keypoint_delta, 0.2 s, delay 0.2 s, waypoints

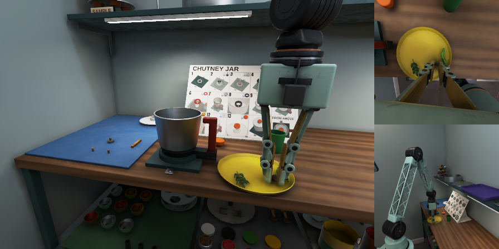R 206 236 379, 0 100 0, 94 0 -34, 14. Camera 266, 0 30 95, 100 -1 0

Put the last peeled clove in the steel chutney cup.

R495485500504500499496500501
